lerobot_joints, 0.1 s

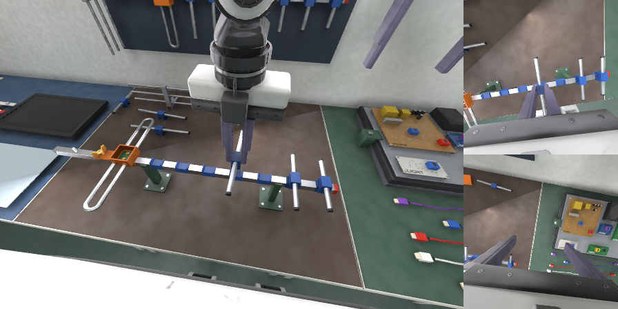R joints 120 33 -100 58 -72 109 -154, 550 -285 273, 0 0 -100, 0 -100 0, 128. L joints 131 16 -112 107 127 -73 74, 364 30 155, 0 0 -100, -6 -100 0, 19. Torso joints 273. Base. Head 8 52. Camera 145 10 435, 61 9 -78, 14 -99 0
{"right_j1.pos": 119.7, "right_j2.pos": 32.5, "right_j3.pos": -99.7, "right_j4.pos": 57.7, "right_j5.pos": -72.1, "right_j6.pos": 108.8, "right_j7.pos": -154.0, "right_grip.pos": 100, "left_j1.pos": 131.2, "left_j2.pos": 16.1, "left_j3.pos": -112.4, "left_j4.pos": 107.0, "left_j5.pos": 126.7, "left_j6.pos": -72.6, "left_j7.pos": 73.6, "left_grip.pos": 15, "t1.pos": 272.8, "forward.pos": 0.0, "left.pos": 0.0, "turn_left.pos": 0.0, "pan.pos": 7.9, "tilt.pos": 51.7}

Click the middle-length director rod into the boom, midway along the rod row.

{"right_j1.pos": 119.7, "right_j2.pos": 32.5, "right_j3.pos": -99.7, "right_j4.pos": 57.7, "right_j5.pos": -72.1, "right_j6.pos": 108.8, "right_j7.pos": -154.0, "right_grip.pos": 100, "left_j1.pos": 131.1, "left_j2.pos": 15.7, "left_j3.pos": -113.1, "left_j4.pos": 109.1, "left_j5.pos": 125.9, "left_j6.pos": -70.6, "left_j7.pos": 77.3, "left_grip.pos": 0, "t1.pos": 272.7, "forward.pos": 0.1, "left.pos": -0.1, "turn_left.pos": 0.0, "pan.pos": 7.9, "tilt.pos": 51.7}
